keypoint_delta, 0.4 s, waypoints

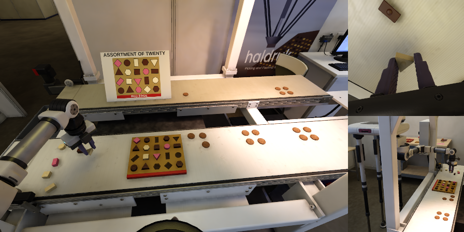R -364 552 395, 0 100 -1, 52 0 85, 27. Base. Head -4 42. Camera 615, 0 67 74, 100 0 0

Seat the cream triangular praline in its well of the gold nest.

R658495543498501508505501492 B500500500 E500501
